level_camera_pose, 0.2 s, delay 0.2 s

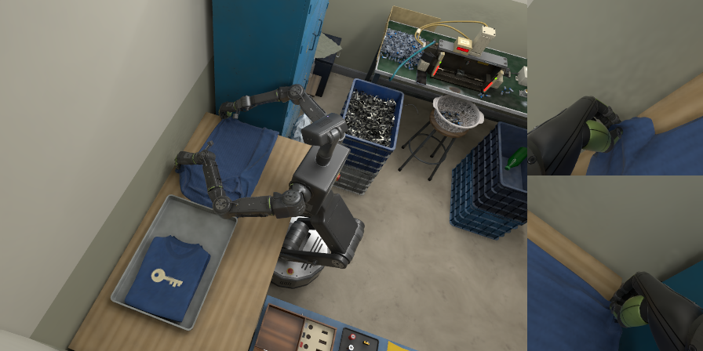R -86 1656 1446, -12 99 5, -92 -13 36, 0, tips 15 49 120, 17 60 126, 4 54 124, -13 51 122, -28 53 110. L -287 1631 1086, -26 96 8, 91 27 -30, 0, tips 19 -46 121, 23 -61 126, 4 -55 124, -13 -51 121, -28 -53 109. Base. Camera 2490, 8 84 53, 100 -9 0
R479914612488599505408487536000t500500500i500500500m500500500r500500500l500500500 L428908521474596508591527470000t500500500i500500500m500500500r500500500l500500500 B500500500

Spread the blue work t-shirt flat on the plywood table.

Rt504520489i502478491m501495498r500501500 L429907522t500477488i497522491m500507497r500499500
